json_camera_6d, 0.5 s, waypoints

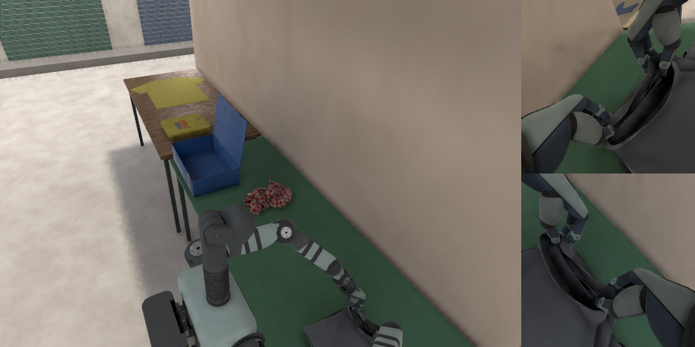R 435 614 1272, -31 71 63, 75 -23 63, 0, tips 16 34 104, 19 47 106, 3 46 104, -11 40 103. L 379 547 1363, -10 91 41, -95 4 -32, 0, tips 8 -38 102, 18 -45 105, 2 -49 106, -11 -41 103. Base. Camera 1330, 2 -80 -59
{"right": {"position": [0.435, 0.614, 1.272], "rotation": [-0.592, -0.660, 0.462, 0.746, -0.230, 0.625], "gripper": 0.000, "thumb": [0.016, 0.034, 0.104], "index": [0.019, 0.047, 0.106], "middle": [0.003, 0.046, 0.104], "ring": [-0.011, 0.040, 0.103]}, "left": {"position": [0.379, 0.547, 1.363], "rotation": [0.311, 0.415, -0.855, -0.945, 0.042, -0.323], "gripper": 0.000, "thumb": [0.008, -0.038, 0.102], "index": [0.018, -0.045, 0.105], "middle": [0.002, -0.049, 0.106], "ring": [-0.011, -0.041, 0.103]}, "base": [0.000, 0.000, 0.000]}

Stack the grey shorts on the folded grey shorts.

{"right": {"position": [0.444, 0.627, 1.289], "rotation": [-0.596, -0.656, 0.463, 0.745, -0.236, 0.624], "gripper": 0.000, "thumb": [0.017, 0.061, 0.090], "index": [0.016, 0.027, 0.096], "middle": [0.004, 0.039, 0.101], "ring": [-0.011, 0.040, 0.103]}, "left": {"position": [0.388, 0.559, 1.381], "rotation": [0.307, 0.417, -0.856, -0.947, 0.047, -0.317], "gripper": 0.000, "thumb": [0.016, -0.061, 0.090], "index": [0.017, -0.029, 0.097], "middle": [0.004, -0.038, 0.101], "ring": [-0.011, -0.042, 0.102]}, "base": [0.000, 0.000, 0.000]}
